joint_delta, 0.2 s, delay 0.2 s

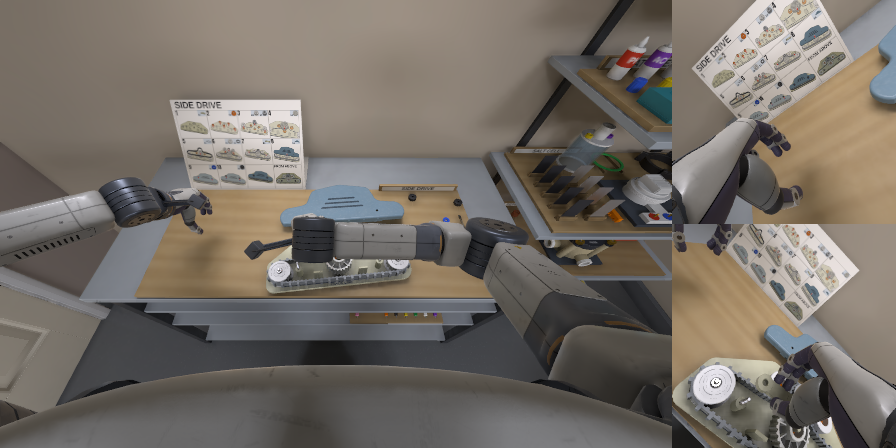R joints 55 13 -84 112 21 -93 77, 435 77 137, 0 0 -100, 97 24 0, 15, tips 15 31 124, 24 62 125, 6 61 125, -10 43 56, -22 42 51. L joints 76 75 -99 113 43 -47 61, 518 361 140, 0 0 -100, -100 -5 0, 49, tips 15 -15 124, 24 -79 126, 7 -79 126, -10 -40 66, -22 -39 60. Torso joints 754. Base. Head 0 54. Camera 123 0 675, 58 0 -81, 0 -100 0

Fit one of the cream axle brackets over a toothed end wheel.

R479395490420460438564485t501514496i499494498m500493497r500500500l501499501 L512499486500499503504501t500500500i500500500m500500500r500500500l500500500 B500500500 E499500
